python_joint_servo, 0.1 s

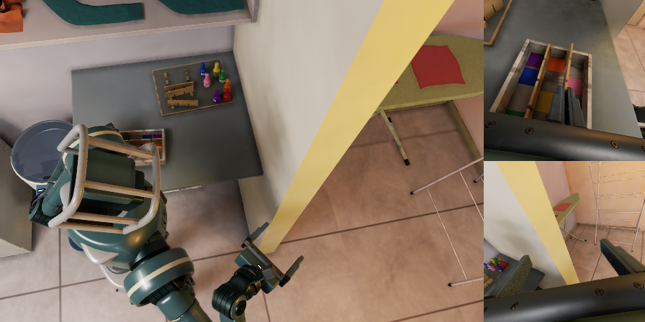R joints 23 66 41 142 -95 90 33, 353 -315 485, 91 24 -33, 24 -97 -5, 110. L joints -51 -7 56 131 -93 76 -77, 168 355 61, 70 -35 -62, -45 -89 0, 3. Torso joints 483. Base. Camera 105 -404 1433, 27 32 -91, 85 -53 6
right.servo_j([0.404, 1.158, 0.721, 2.481, -1.650, 1.566, 0.580])
right.gripper.move(0.110)
left.servo_j([-0.898, -0.116, 0.976, 2.284, -1.617, 1.328, -1.337])
left.gripper.move(0.003)
torso.move(0.483)
base.move(0.000, 0.000, 0.000)

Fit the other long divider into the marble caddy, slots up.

left.servo_j([-0.896, -0.117, 0.973, 2.280, -1.620, 1.326, -1.341])
left.gripper.move(0.000)
